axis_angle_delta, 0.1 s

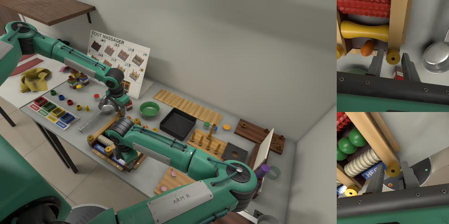R 390 -83 67, 0 0 -100, -31 -95 0, 35. L 573 145 67, 0 0 -100, 1 100 0, 35. Base. Camera 149 -403 780, 59 36 -73, 58 -81 6

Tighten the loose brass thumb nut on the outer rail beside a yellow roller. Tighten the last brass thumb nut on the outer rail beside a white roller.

right position: 0.0 0.0 0.1; rotation: 0.00 0.00 1.00 30.9; gripper: 3.6
left position: 0.0 0.0 0.0; rotation: 0.00 0.00 1.00 30.9
base: 0.0 0.0 0.0
